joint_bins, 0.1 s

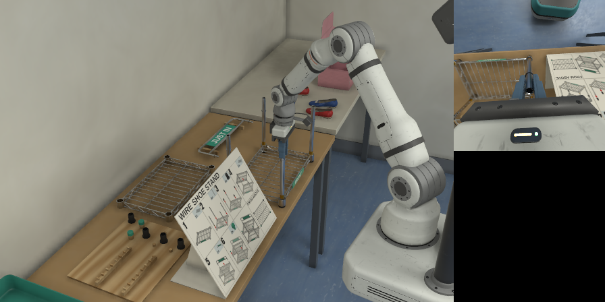R joints 22 36 103 0 42 -32, 558 -203 229, 0 0 -100, -18 98 0, 16. Torso joints 592. Base. Camera -208 1218 1196, 50 -70 -51, -83 -56 -3

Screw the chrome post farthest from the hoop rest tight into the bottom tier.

128 128 128 128 128 167 20 128 128 128 128
